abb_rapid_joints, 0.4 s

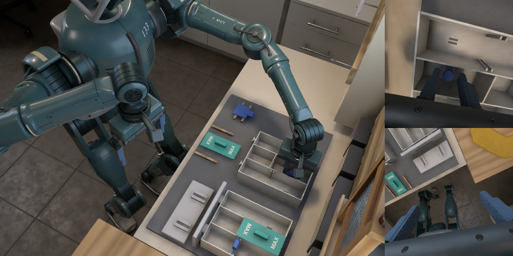R joints 134 47 -101 105 -55 102 -120, 379 -197 343, 0 1 -100, 0 -100 -1, 110. L joints 93 11 -117 42 -68 75 -49, 627 158 53, 0 1 -100, -97 -25 -1, 33. Torso joints 367. Base. Camera 810 -496 1108, -40 44 -81, 73 68 0
T_ROB_R: MoveAbsJ [133.5,46.6,-101.1,105.1,-55.4,102.2,-120.5], vmax, fine, tool0;
T_ROB_R: g_MoveTo 110.0;
T_ROB_L: MoveAbsJ [93.3,11.5,-116.9,42.2,-68.3,75.2,-48.6], vmax, fine, tool0;
T_ROB_L: g_MoveTo 33.0;
Set_torso [366.6];
Set_base [0.0,0.0,0.0];

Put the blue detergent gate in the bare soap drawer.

T_ROB_L: MoveAbsJ [99.0,15.3,-116.3,48.7,-66.6,80.8,-39.7], vmax, fine, tool0;
T_ROB_L: g_MoveTo 44.0;
Set_base [-0.1,0.0,0.0];
